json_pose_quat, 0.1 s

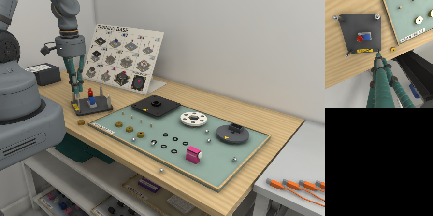R 397 247 910, 1 0 -100, 28 -96 1, 12. Camera -171 -648 1319, 69 58 -43, 64 -77 1
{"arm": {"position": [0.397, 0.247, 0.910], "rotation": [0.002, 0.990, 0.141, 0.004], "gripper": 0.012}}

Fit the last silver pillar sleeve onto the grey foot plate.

{"arm": {"position": [0.396, 0.247, 0.908], "gripper": 0.000}}
